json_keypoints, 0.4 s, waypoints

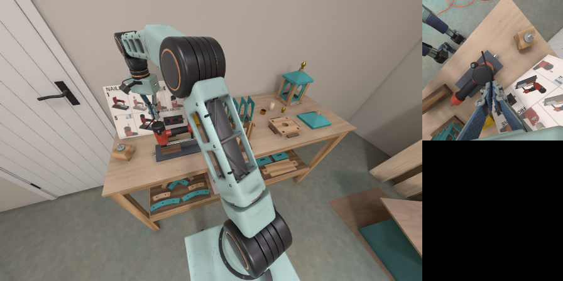R 586 201 225, 1 0 -100, 50 87 0, 3. Base. Camera -4 111 617, 66 -20 -72, -30 -96 0
{"arm": {"points": [585.7, 201.1, 344.7, 580.6, 191.1, 224.7, 592.1, 211.0, 224.7]}, "base": [0.0, 0.0, 0.000]}

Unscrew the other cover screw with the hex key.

{"arm": {"points": [585.1, 198.4, 343.7, 589.6, 188.8, 223.8, 581.4, 207.0, 223.7]}, "base": [0.0, 0.1, 0.000]}
